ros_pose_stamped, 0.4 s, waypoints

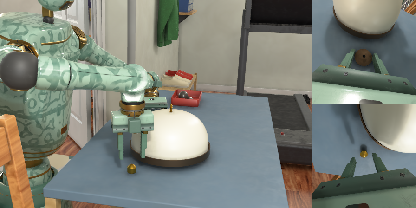R 490 -318 57, 0 0 -100, 92 39 0, 50. L 493 15 17, 27 -76 -59, -94 -33 0, 53. Base. Camera 732 -1356 526, -16 94 -29, 98 17 2
right_pose: {position: {x: 0.4897, y: -0.3178, z: 0.0574}, orientation: {x: -0.553, y: -0.833, z: 0.001, w: 0.000}}
right_gripper: {position: 0.0496}
left_pose: {position: {x: 0.4935, y: 0.0148, z: 0.0171}, orientation: {x: 0.728, y: -0.514, z: 0.370, w: 0.261}}
left_gripper: {position: 0.0530}
base: {forward: 0.0000, left: 0.0000, turn_left: 0.000}

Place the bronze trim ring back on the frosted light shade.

right_pose: {position: {x: 0.4895, y: -0.3178, z: 0.0576}, orientation: {x: -0.553, y: -0.833, z: 0.001, w: 0.000}}
left_pose: {position: {x: 0.4940, y: 0.0146, z: 0.0240}, orientation: {x: 0.728, y: -0.514, z: 0.369, w: 0.262}}
left_gripper: {position: 0.0463}
base: {forward: 0.0000, left: -0.0001, turn_left: 0.000}
